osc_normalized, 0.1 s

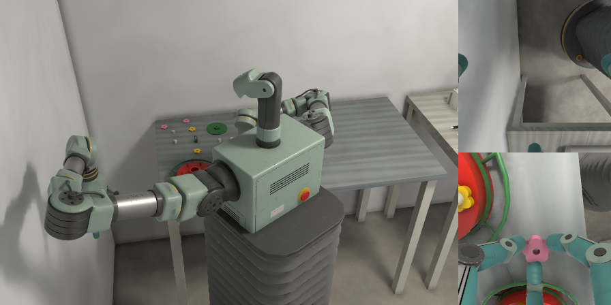R 398 -239 82, -1 0 -100, -26 97 0, 26, tips 0 -19 146, 20 11 146, -19 11 147. L 303 422 317, 0 0 -100, 0 -100 0, 142, tips 0 82 147, 71 -41 147, -71 -41 147. Base. Camera -778 765 1352, 63 -49 -61, -63 -78 -2

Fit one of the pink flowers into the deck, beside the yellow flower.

[0.086, 0.114, 0.011, 0.005, 0.005, 0.042, 0.83, 0.000, 0.000, 0.000, 0.000, 0.000, 0.000, 0.000, 0.000, 0.000, 0.000, 0.000, 0.000, 0.000, 0.000, 0.000, -1.00, 0.000, 0.000, 0.000, 0.000, 0.000, 0.000, 0.000, 0.000, 0.000, 0.000, 0.000, 0.000]
